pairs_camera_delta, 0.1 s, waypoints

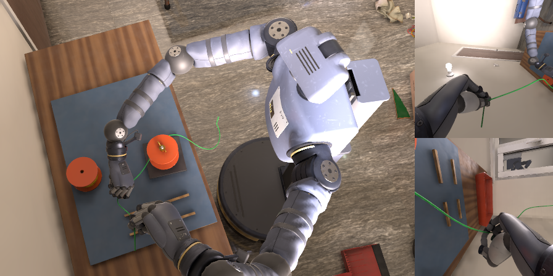R -303 188 1424, -50 73 47, 67 67 -32, 0, tips 17 41 106, 19 50 108, 6 45 63, -10 43 56, -22 42 51. L -134 166 834, -77 19 60, 16 98 -9, 0, tips 16 -44 125, 24 -52 126, 7 -48 126, -10 -43 56, -22 -42 51. Base. Camera 2355, 1 -36 -93

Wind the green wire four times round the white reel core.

R: position x=+52 y=+51 z=-19 rotation rx=+0.0 ry=-1.0 rz=-1.9 grip=+1 thumb thumb_x=+3 thumb_y=+19 thumb_z=-13 index index_x=+4 index_y=-18 index_z=-14 middle middle_x=+0 middle_y=-1 middle_z=+1 ring ring_x=+1 ring_y=+0 ring_z=+1 little little_x=+0 little_y=+0 little_z=+0 | L: position x=+20 y=+25 z=-24 rotation rx=-0.2 ry=+0.1 rz=-0.2 thumb thumb_x=+1 thumb_y=-24 thumb_z=-10 index index_x=-4 index_y=+14 index_z=-5 middle middle_x=-2 middle_y=+12 middle_z=-7 ring ring_x=+0 ring_y=+0 ring_z=+0 little little_x=+1 little_y=+1 little_z=+0 | base forward=+1 left=+0 turn_left=+0.0
